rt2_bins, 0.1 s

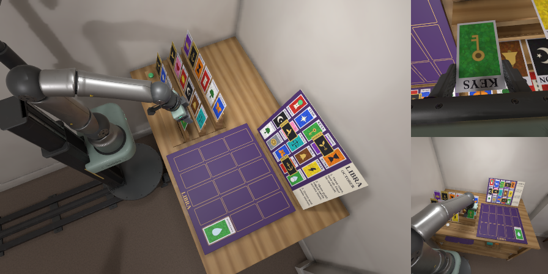R 419 -133 987, 37 0 -93, 3 100 1, 67. Camera 301 -595 1860, 16 35 -92, 91 -41 0

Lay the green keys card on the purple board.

0 136 111 129 128 129 128 104
